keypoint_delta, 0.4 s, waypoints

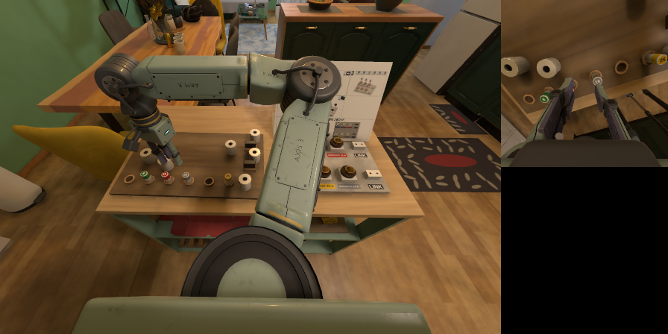R -247 408 337, 1 100 0, 93 0 -38, 36. Base. Head 1 53. Camera 537, 0 80 60, 100 0 0

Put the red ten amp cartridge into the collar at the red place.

R458528487499500500499501500 B500500500 E503497
